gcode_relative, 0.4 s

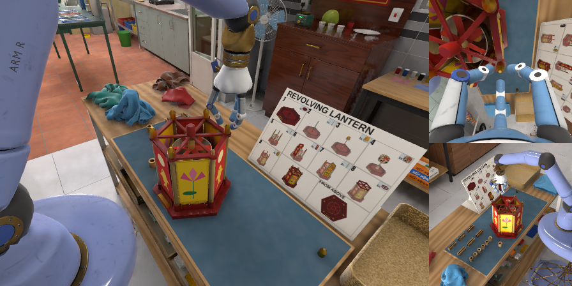R 540 69 1072, -4 0 -100, 78 -63 -3, 27, tips 0 -22 146, 19 11 146, -19 11 147. Base. Camera 186 -304 1396, 50 61 -62, 79 -61 4

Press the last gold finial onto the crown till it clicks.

G91 G1 X9.5 Y-57.4 Z-14.8 A0.0 B-0.2 C2.4 S27.9
